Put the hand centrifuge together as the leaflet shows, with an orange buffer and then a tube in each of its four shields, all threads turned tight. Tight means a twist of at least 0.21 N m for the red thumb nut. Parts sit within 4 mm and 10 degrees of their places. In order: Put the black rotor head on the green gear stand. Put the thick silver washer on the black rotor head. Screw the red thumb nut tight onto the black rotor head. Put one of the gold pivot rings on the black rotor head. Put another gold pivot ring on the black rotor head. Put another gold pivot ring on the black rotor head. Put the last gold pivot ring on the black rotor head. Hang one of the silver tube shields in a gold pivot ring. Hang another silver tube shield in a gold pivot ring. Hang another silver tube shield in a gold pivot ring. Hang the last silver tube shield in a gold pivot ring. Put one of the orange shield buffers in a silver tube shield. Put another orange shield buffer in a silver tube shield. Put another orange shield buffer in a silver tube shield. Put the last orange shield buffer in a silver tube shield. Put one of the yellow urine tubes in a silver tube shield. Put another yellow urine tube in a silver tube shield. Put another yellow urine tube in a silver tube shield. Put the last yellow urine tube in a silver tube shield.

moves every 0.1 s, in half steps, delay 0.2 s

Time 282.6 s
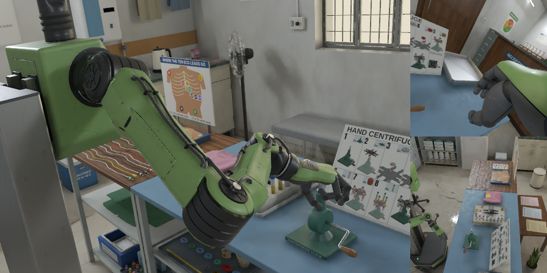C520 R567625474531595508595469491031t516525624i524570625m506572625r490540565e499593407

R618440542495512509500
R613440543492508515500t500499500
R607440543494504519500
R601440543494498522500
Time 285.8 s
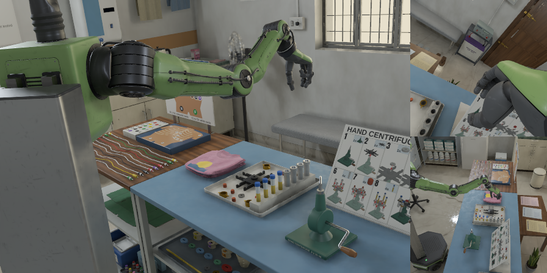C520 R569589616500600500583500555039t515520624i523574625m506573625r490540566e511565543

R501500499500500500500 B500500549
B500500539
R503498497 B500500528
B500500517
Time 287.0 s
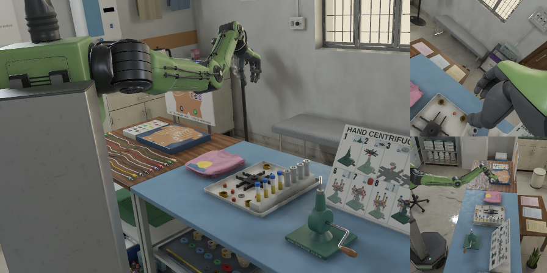C520 R533589648500600500569500572039t515520624i523574625m506573625r490540566e493565564

R500514500e500516500
R499524499e500526500
R500532500e500532500
R500540500e500540500
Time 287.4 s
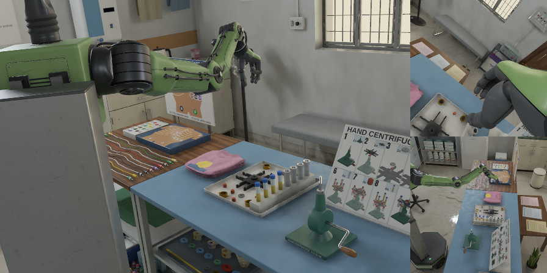C520 R533591648500600500569500572039t515520624i523574625m506573625r490540566e493566564

R500546500e500546500
R500552500e499550499
R500558500e500552497
R499556499e499552499
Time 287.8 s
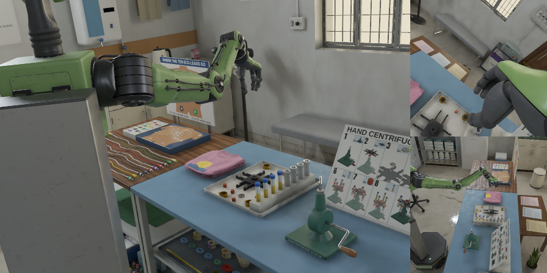C520 R533599648500600500569500572039t515520624i523574625m506573625r490540566e493574564

R499548499e500548500
R499546499e500546500
R500542500e500544500
R500546500e500546500
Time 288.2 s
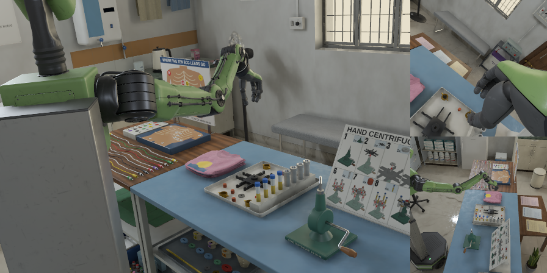C520 R533611648500600500569500572039t515520624i523574625m506573625r490540566e493587564

R500548500e500548500
R500550500e500550500
R500548500e500548500
R499548499e500548500
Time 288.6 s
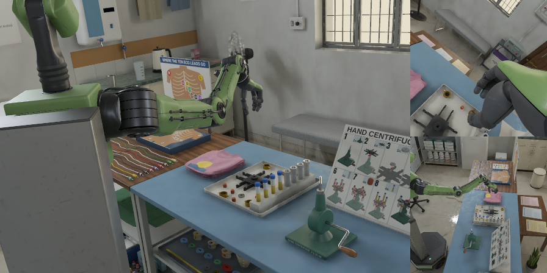C520 R533621648500600500569500572039t515520624i523574625m506573625r490540566e493597564

R499544499e500546500
R499544499e500546500
R500546500e500546500
R500548500e500546500
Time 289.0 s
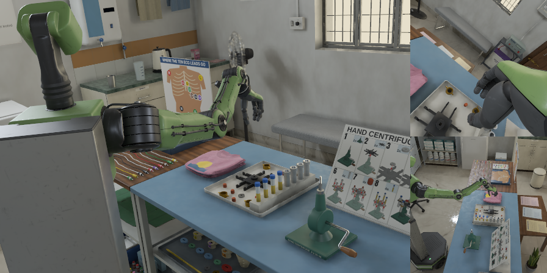C520 R533630648500600499569500572039t515520624i523574625m506573625r490540566e493604564

R500546500e500546500
R500548500e500546500
R500546500e500546500
R499546499e500546500
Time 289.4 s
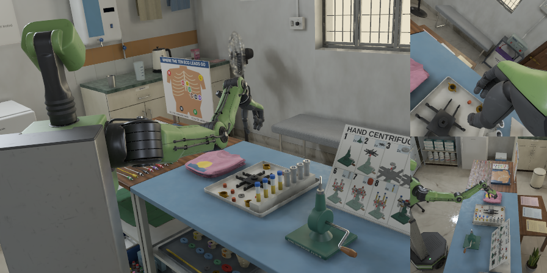C520 R533641648500600500569500572039t515520624i523574625m506573625r490540566e493616564

R499544499e500546500
R500546500e500546500
R500548500e500546500
R500546500e500546500
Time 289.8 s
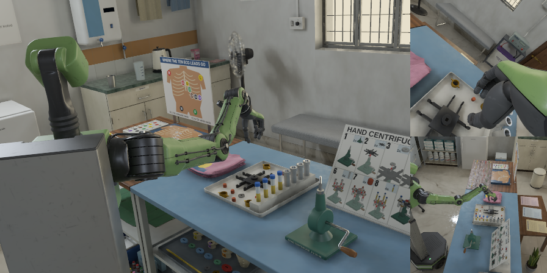C520 R533650648500600500569500572039t515520624i523574625m506573625r490540566e493626564

R499544499e500546500
R499536499e500542500
R500530500e501536501
R500520500e501524501
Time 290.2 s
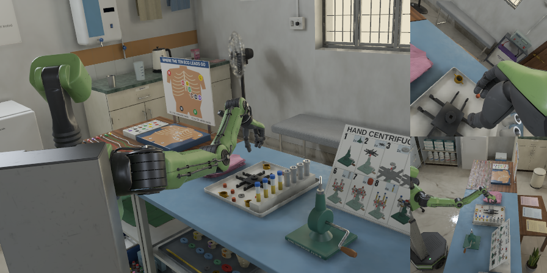C520 R533659648500600500569500572039t515520624i523574625m506573625r490540566e493636564

R500512500
hold
hold
hold
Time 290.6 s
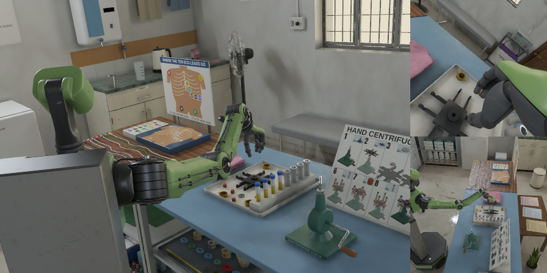C520 R533663648500600500569500572039t515520624i523574625m506573625r490540566e493639564

R497522503
R495544506
R495562509
R496568507
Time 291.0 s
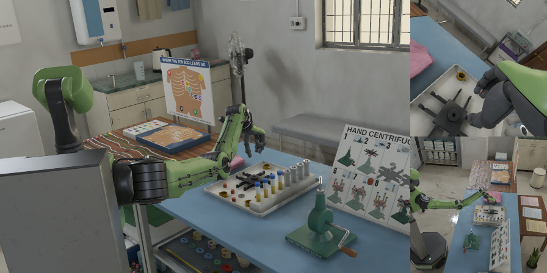C520 R533666648500600500569500572039t515520624i523574625m506573625r490540566e493640564

R496572504
R499570501
R500562500
R500550500t500504500i500496500m500496500
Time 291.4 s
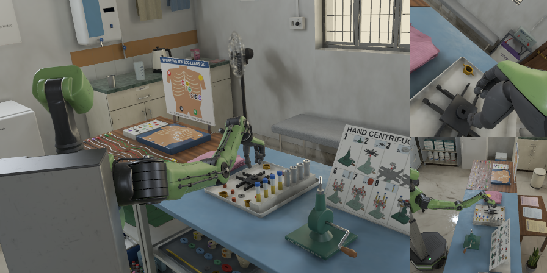C520 R532678649500600500569500572039t515520624i523574625m506573625r490540566e492644563

R499540501t500505500m500495500
R499530501i500495500m500495500
R500518500t500504500i500495500m500495500
Rt500504500i500496500m500495500
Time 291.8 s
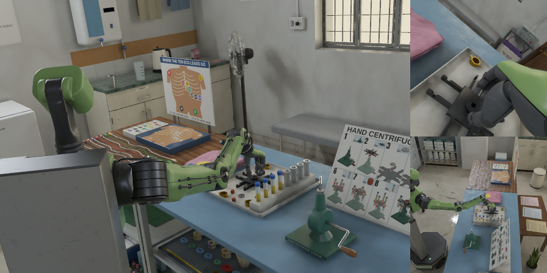C520 R532689649500600500569500572031t515524624i523570625m506569625r490540566e491647562

Rt500501500i500495500m500495500
Rt500499500i500495500m500499500
Rt501508498i500497499m500496498r500500499
Rt502517496i499495498m500494497r500500497
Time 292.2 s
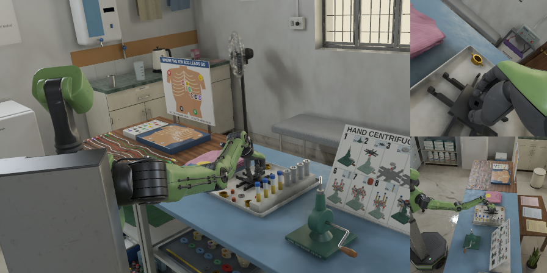C520 R532691650500600500569500573026t515525625i523566626m506565626r490540566e491647562

Rt502523493i499492497m500490496
R499500499i499491497r500500497
R500486500i499490497r500500497
R500472500t502520494m499490496
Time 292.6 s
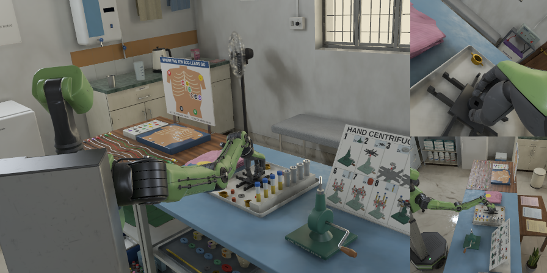C520 R532691649500600500569500572023t515528624i524565625m506565625r490540563e491647562

R499458501r500500497
R499458499
R500470500m500490496r500501497
hold
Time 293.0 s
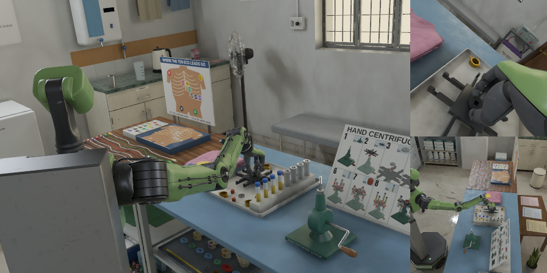C520 R532685649500600500569500572022t515528624i524565625m505564625r490540559e491646562

hold
Rr500501498
hold
hold
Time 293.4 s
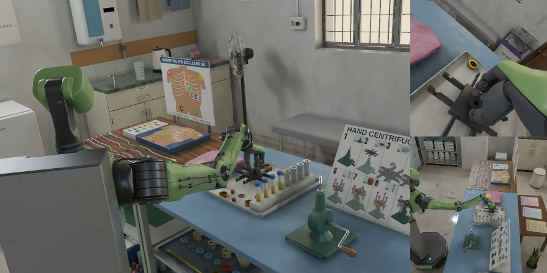C520 R532684649500600500569500572022t515528624i524565625m506564625r490542557e491645562

hold
R499496499
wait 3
R496474502
R487450502499498501500
R459426509496492504500
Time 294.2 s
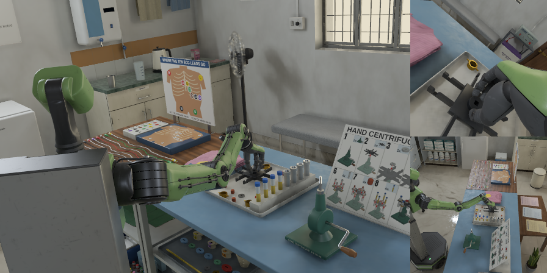C520 R532683649500600500569500572022t515528624i524565625m506564625r490542556e491646562

R427422512492486506500
R399426519490478508500
R385436517489474509500
R376444517490472508500
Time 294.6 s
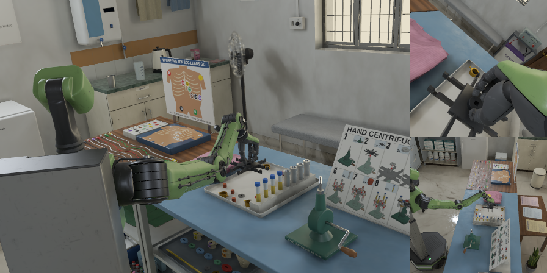C520 R525671651497600497565504576022t515528624i524565625m506564625r490542556e489641565

R375448516490472508500
R373450515492470506500
R372450513495470506500
R370452512496468504500
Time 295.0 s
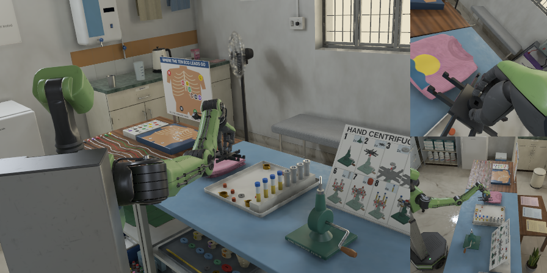C520 R497659654493599488547514587022t515528624i524565625m506564625r490542556e476636573

R370452509496468504500
R369452508497468503500
R369452505500468503500i498489497r500501500
R368452502501468501500
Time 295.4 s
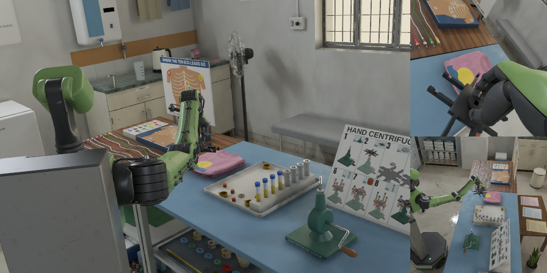C520 R474650656494599484529517594022t515528624i524565625m506564625r490542556e466632576

R368452499504468501500
R368450496507468501500
R369452495508468500500
R369450492510468501500
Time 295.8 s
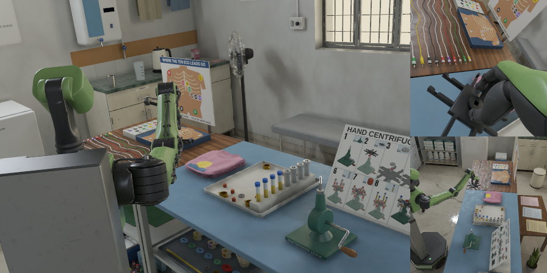C520 R448641656496599484506516599022t515528624i524565625m506564625r490543556e453627578

R369452489511468499500
R372452486513470501500
R380456483514472499500
R406464485513478501500
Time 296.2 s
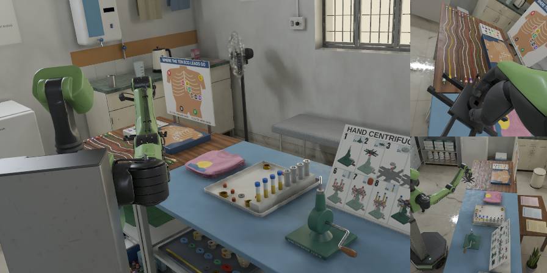C520 R419630655500600492480508598022t515528624i524565625m506564625r490543556e435620577

R433476488510484501500
R466488493
hold
hold
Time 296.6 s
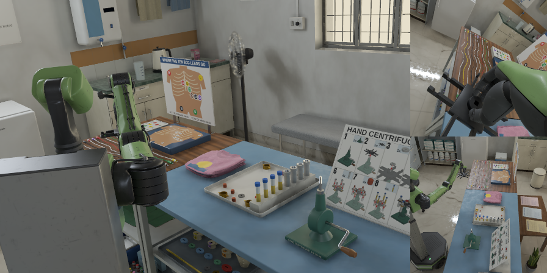C520 R401624653501600499466501594022t515528624i524565625m506564625r490543556e428618575

R500498497
hold
hold
hold
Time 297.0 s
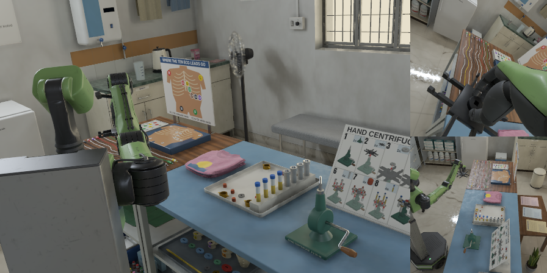C520 R401624653500600500466501594022t515528624i524565625m506564625r490543556e428618575

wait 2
R500498497 B500500499
B500500493
B500500484
B500500475
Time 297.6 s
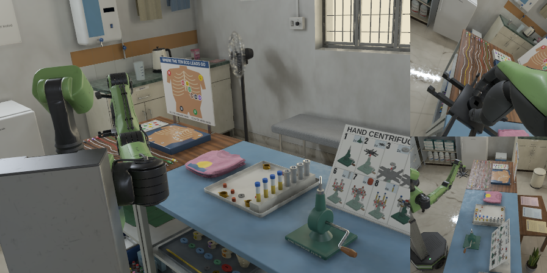C520 R401624653500600499467501594022t515528624i524565625m506564625r490543556e428618575

Rt501520494i497488496m501491497 B500500467
R501498499 B500500459
R501498499 B500500451
B500500444
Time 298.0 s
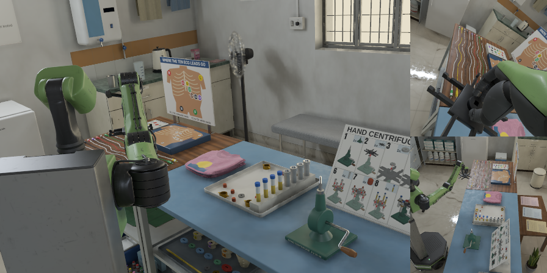C520 R418624653500600499475501597023t515528624i523565625m507565625r490543556e437618573

R503498497 B500500438
B500500432
B500500427
R501496499 B500500422
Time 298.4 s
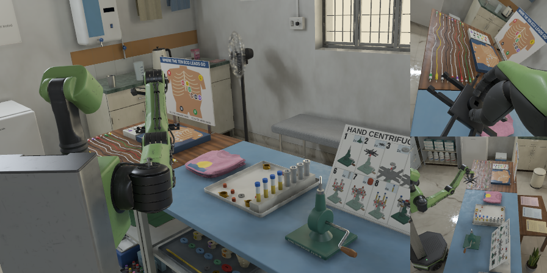C520 R444624650500600499490501599023t515527624i523565625m507565625r490543556e449619569

B500500418
B500500415
B500500414
B500500412
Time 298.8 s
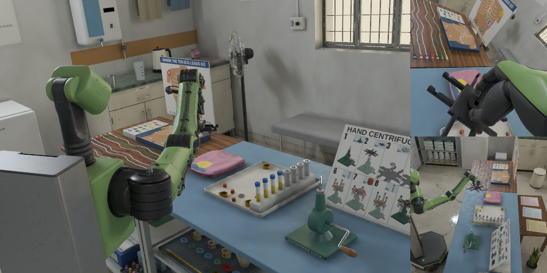C520 R488624636500600499516501599023t515527624i523565625m507565625r490543556e474619555

R499498499 B500500412
B500500412
B500500413
B500500415
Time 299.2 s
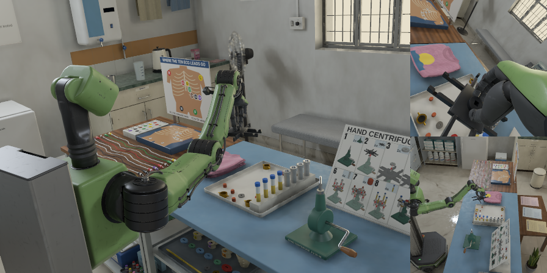C520 R521624615500600499537501593023t515527624i523565625m507565625r490543556e488619541

B500500419
B500500423
B500500427
B500500432
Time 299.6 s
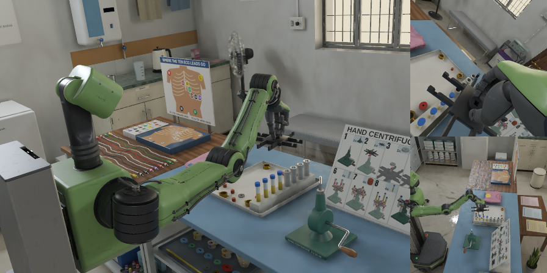C520 R551624585500600499558501582023t515527624i523565625m507565625r490543556e502619521

B500500438
R499496501 B500500445
B500500452
B500500460
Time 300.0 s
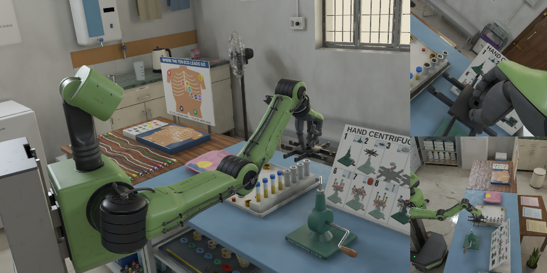C520 R571624553500600499573501568023t515527624i523565625m507565625r490543556e510619498

R499498501 B500500468
B500500476
R497498503 B500500484
hold
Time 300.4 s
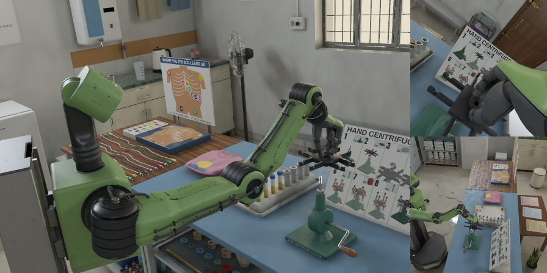C520 R578624538500600500580501561023t515527624i523565625m507565625r490543556e512619488

R497496503
hold
hold
hold
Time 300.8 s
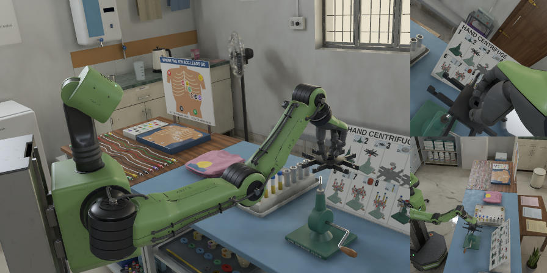C520 R579624536500600500580501560023t515527624i523565625m507565625r490543556e512618487

Rt502520494i499489496m499490496
hold
hold
R497498500
R493502502500498500500
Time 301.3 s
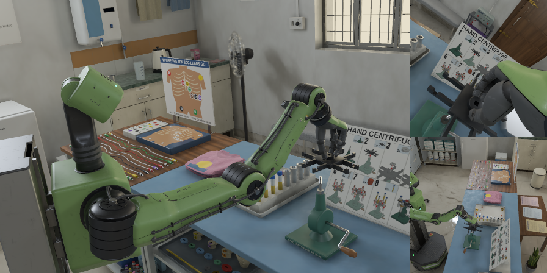C520 R579624536500600500580501560022t515527624i524565625m506564625r490543556e512618487

R489504503500496500500
R489504503500496500500
R489504503500496500500
R489504503500496500500
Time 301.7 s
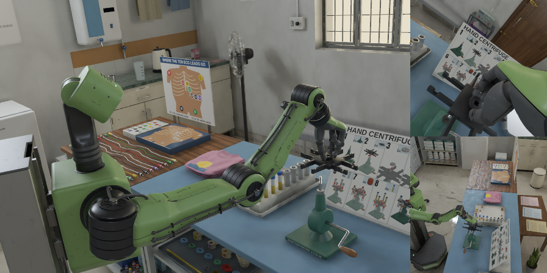C520 R577625536500600499579501561022t515527624i524565625m506564625r490543556e512620488

R490506502500496500500
R490506502500496500500
R490508502500496500500
R492506503
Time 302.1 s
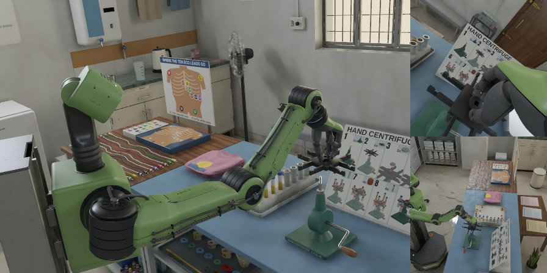C520 R576626537500600499578501563022t515527624i524565625m506564625r490543556e511623489

R492508503500496500500
R493508502
R493508502500496500500
R493508502
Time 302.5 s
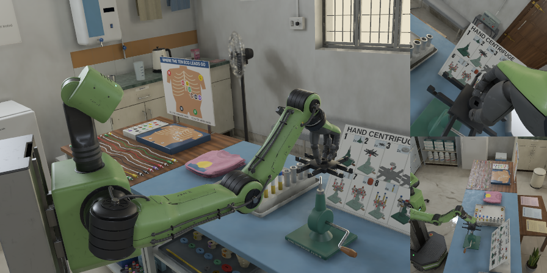C520 R574628538500600499576500565022t515527624i524565625m506564625r490543556e510626489

R493510502500496500500
R496510502
R496510502500498500500
R497508500501498499500
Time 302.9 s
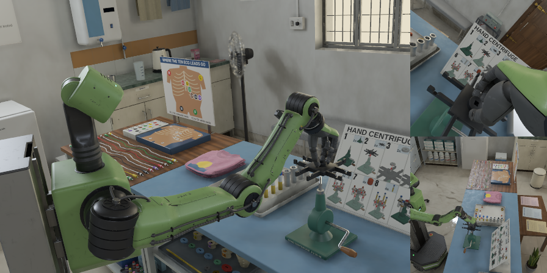C520 R573631538500600499575500567022t515527624i524565625m506564625r490543556e510628489

R497510500
R497510500500498500500
R497510500
R497508500500498500500
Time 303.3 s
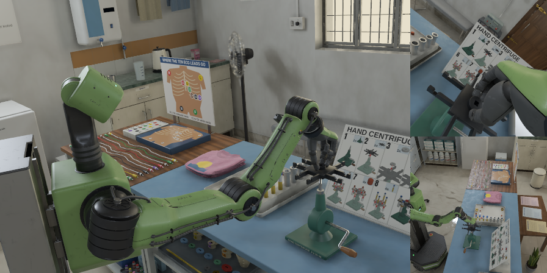C520 R573633538501600499574500567022t515527624i524565625m506564625r490543556e509631489

R499510501
R499510501500498500500
R500510500
R499508499
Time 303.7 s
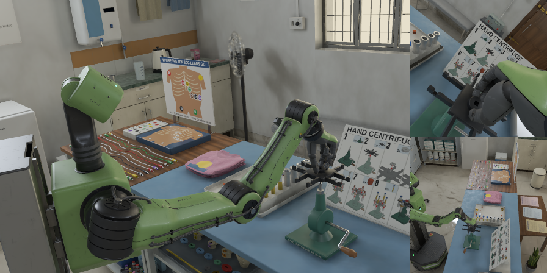C520 R573635538501600499573500568022t515527624i524565625m506564625r490543556e509632489

R499508499
R499510499500498500500
R500510500
R500510500
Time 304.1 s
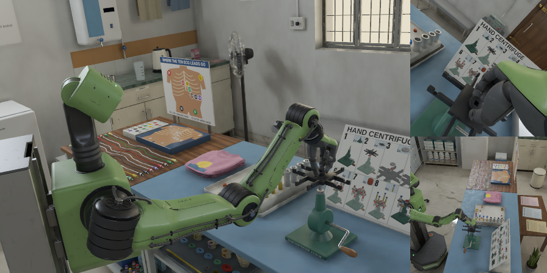C520 R573638538501600499573500569022t515527624i524565625m506564625r490543556e508634489

R500510500
R497510500
R497510500
R497510500500498500500
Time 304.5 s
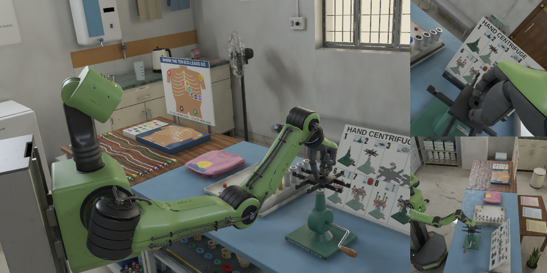C520 R573641538501600499572500569022t515527624i524565625m506564625r490543556e508636489

R500510500
R500510500
R500510500
R499508499
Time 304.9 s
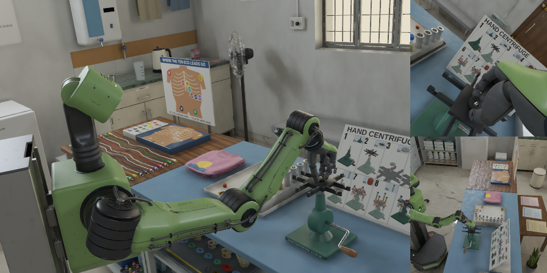C520 R573643538501600499572500570022t515527624i524565625m506564625r490543556e507638489

R499508499
R497510500500498500500
R499510501
R499508501
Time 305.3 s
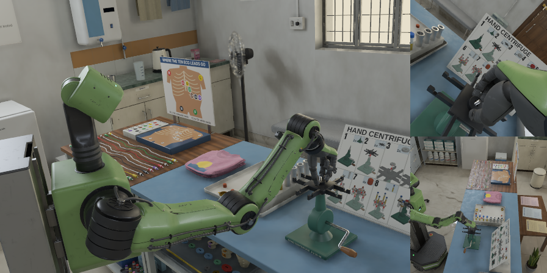C520 R573646538501600499572500570022t515527624i524565625m506564625r490543556e507640489

R500504500
hold
hold
Rt501510498i499495499m500495499
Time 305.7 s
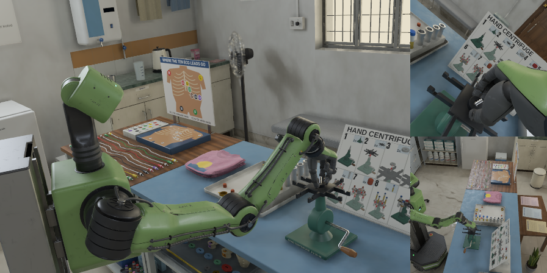C520 R573647538501600499571500570022t515527624i524565625m506564625r490543556e506640489

Rt499500500i500499500m500499500
Rt500499500i500501500m500501500
R499496499t500498500i500503500m500503500
R499484499t500497500i500504500m500504500
R500470500501502499500t500495500i500506500m500507500r500499502
R499462501t500496500r500498506
R499466501500502500500r500497507
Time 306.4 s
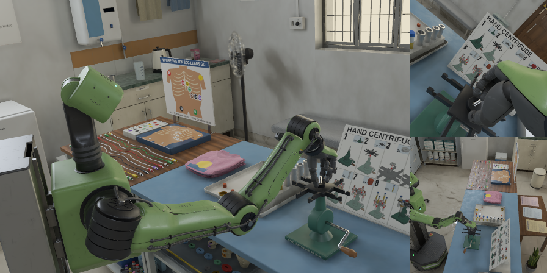C520 R573645538501600499571500570030t515524624i524569625m506568626r490543556e507640489

R500478500r500498506
Rr500499504
Rr500500503
hold
